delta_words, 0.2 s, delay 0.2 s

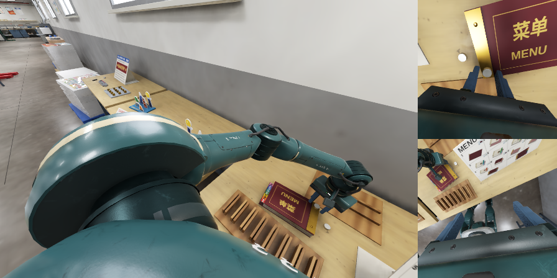R 390 145 -61, 0 100 0, 52 0 -86, 110. L 428 552 251, 0 100 1, -44 0 90, 36. Base. Head 59 40. Camera 602, 0 64 76, 100 0 0

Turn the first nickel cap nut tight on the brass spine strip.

R right 0 L right 0 ccw 53 tipright 1 B500500500 E500500
